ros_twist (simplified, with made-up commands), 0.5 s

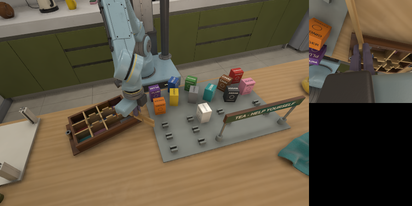R 500 -90 104, 1 -1 -100, 68 -73 1, 5. Base. Camera 899 -95 555, -68 13 -72, 24 97 -6

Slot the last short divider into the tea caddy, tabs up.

twist: {linear: {x: -0.125, y: -0.141, z: -0.002}, angular: {x: 0.01, y: -0.02, z: -0.78}}
gripper: {position: 0.002}
cmd_vel: {linear: {x: 0.000, y: 0.000}, angular: {z: 0.000}}
